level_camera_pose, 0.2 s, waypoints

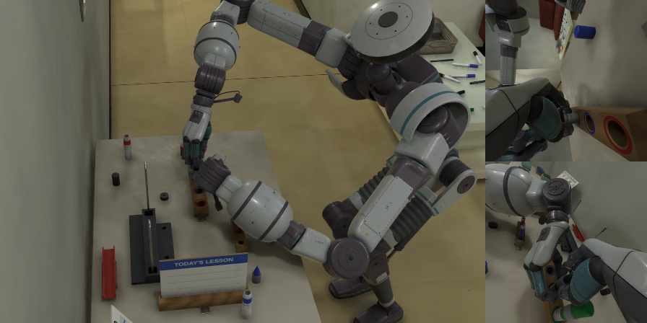R -94 1261 1605, -1 100 -1, -44 -1 -90, 20, tips 21 36 153, 34 78 155, 10 75 155. L -93 1313 1600, -62 58 53, -65 0 -76, 17, tips 21 -40 153, 33 -78 154, 10 -75 155. Base. Camera 1384, 2 62 78, 100 -4 0
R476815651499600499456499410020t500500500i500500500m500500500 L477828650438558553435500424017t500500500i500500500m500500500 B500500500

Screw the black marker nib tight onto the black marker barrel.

R476816651500600500417500444001t502519496i498489497m499494497 L477828650439559553435500424002t501485495i499507498m499506498
